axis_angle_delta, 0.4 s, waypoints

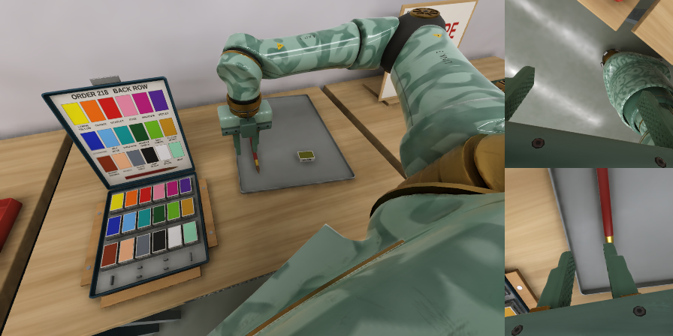R 439 -250 67, -1 0 -100, -44 -90 0, 32. L 324 404 193, 0 0 -100, 0 -100 0, 110. Base. Head -39 53. Camera 164 -47 432, 47 -38 -80, -63 -78 0

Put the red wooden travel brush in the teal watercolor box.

right position: 0.7 -3.8 -1.6; rotation: -0.05 -0.08 -1.00 3.9
left position: 0.0 0.0 0.0
base: 0.0 0.0 0.0
head: 0.2 0.0
